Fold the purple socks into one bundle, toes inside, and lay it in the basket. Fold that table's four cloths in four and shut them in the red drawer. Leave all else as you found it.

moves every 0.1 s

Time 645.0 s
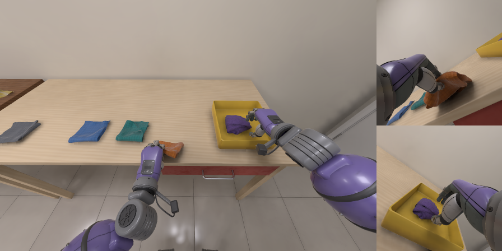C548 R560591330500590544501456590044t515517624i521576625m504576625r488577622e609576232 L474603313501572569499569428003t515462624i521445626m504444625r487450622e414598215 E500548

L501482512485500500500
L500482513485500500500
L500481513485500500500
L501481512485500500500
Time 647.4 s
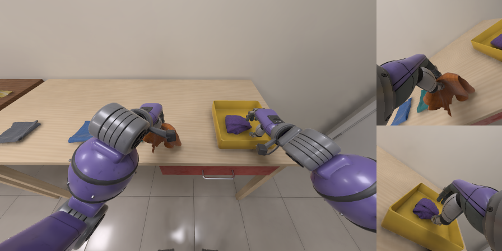C548 R560591330500590544501456590044t515517624i521576625m504576625r488577622e609576232 L475582323501597524498524403003t515462624i521445626m504445625r487450622e431597261 E500548

hold
hold
hold
hold
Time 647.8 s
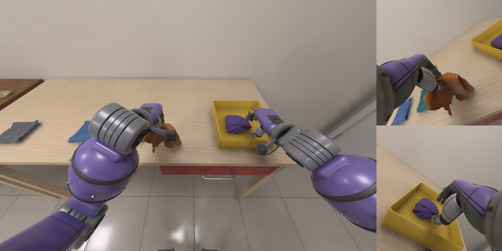C548 R560591330500590544501456590044t515517624i521576625m504576625r488577622e609576232 L475582323501597524498524403003t515462624i521445626m504445625r487450622e431597261 E500548

hold
hold
hold
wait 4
L500500502 B499500500
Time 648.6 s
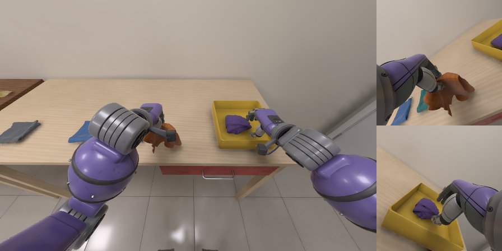C548 R560591330500590544501456590044t515517624i521576625m504576625r488577622e609576232 L475582323501597524498524403003t515462624i521445626m504445625r487450622e431597261 E500548

L500500504 B497500500
L500500505 B495500500
L500499505 B493500500
L500499507 B492500500
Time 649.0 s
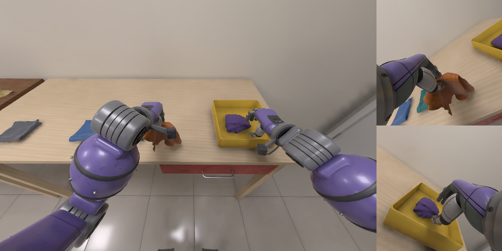C548 R560591330500590544501456590044t515517624i521576625m504576625r488577622e609576232 L475582325501597524498524403003t515462624i521445626m504445625r487450622e431596262 E500548

L500500509 B491500500
L500500511 B489500500
L500500512 B488500500
L500499512 B487500500
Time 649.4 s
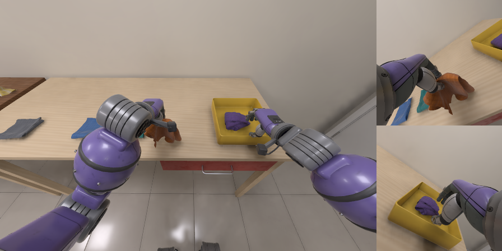C548 R560591330500590544501456590044t515517624i521576625m504576625r488577622e609576232 L475582330501597524498524403003t515462624i521445626m504445625r487450622e432596264 E500548

L500500514 B486500500
L500500515 B485500500
L500500516 B484500501
L501500515 B484500501
